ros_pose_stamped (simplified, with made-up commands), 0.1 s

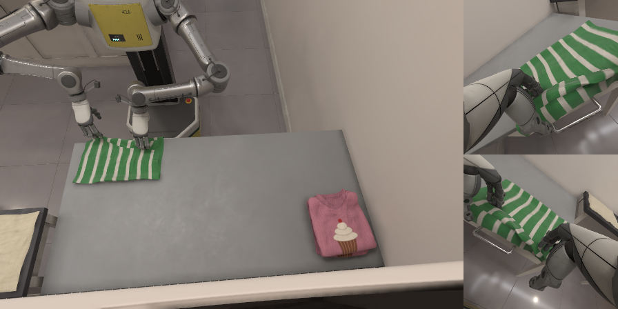R 519 -135 854, -14 7 -99, 99 1 -14, 71, tips 11 7 134, 25 95 136, 7 95 136, -11 95 132. L 576 57 822, -7 -7 -100, -100 -1 7, 72, tips 11 -7 134, 25 -95 135, 7 -95 135, -12 -95 132. Base. Camera 1191 397 1844, -44 6 -89, 7 100 3
right_pose: {position: {x: 0.5189, y: -0.1347, z: 0.8544}, orientation: {x: -0.702, y: -0.708, z: 0.025, w: 0.072}}
right_gripper: {position: 0.0715}
right_thumb: {thumb_x: 0.0114, thumb_y: 0.0072, thumb_z: 0.1343}
right_index: {index_x: 0.0252, index_y: 0.0947, index_z: 0.1356}
right_middle: {middle_x: 0.0068, middle_y: 0.0950, middle_z: 0.1356}
right_ring: {ring_x: -0.0115, ring_y: 0.0950, ring_z: 0.1316}
left_pose: {position: {x: 0.5762, y: 0.0570, z: 0.8222}, orientation: {x: 0.711, y: -0.702, z: 0.000, w: 0.047}}
left_gripper: {position: 0.0715}
left_thumb: {thumb_x: 0.0115, thumb_y: -0.0072, thumb_z: 0.1339}
left_index: {index_x: 0.0249, index_y: -0.0951, index_z: 0.1351}
left_middle: {middle_x: 0.0069, middle_y: -0.0947, middle_z: 0.1352}
left_ring: {ring_x: -0.0116, ring_y: -0.0955, ring_z: 0.1317}
base: {forward: 0.0000, left: 0.0000, turn_left: 0.000}

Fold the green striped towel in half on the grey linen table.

right_pose: {position: {x: 0.5333, y: -0.1355, z: 0.8605}, orientation: {x: -0.702, y: -0.709, z: 0.015, w: 0.065}}
right_gripper: {position: 0.0713}
right_thumb: {thumb_x: 0.0115, thumb_y: 0.0072, thumb_z: 0.1343}
right_index: {index_x: 0.0252, index_y: 0.0948, index_z: 0.1356}
right_ring: {ring_x: -0.0114, ring_y: 0.0949, ring_z: 0.1316}
left_pose: {position: {x: 0.5763, y: 0.0570, z: 0.8220}, orientation: {x: 0.711, y: -0.701, z: 0.000, w: 0.047}}
left_thumb: {thumb_x: 0.0113, thumb_y: -0.0071, thumb_z: 0.1332}
left_index: {index_x: 0.0249, index_y: -0.0950, index_z: 0.1351}
left_ring: {ring_x: -0.0115, ring_y: -0.0957, ring_z: 0.1317}
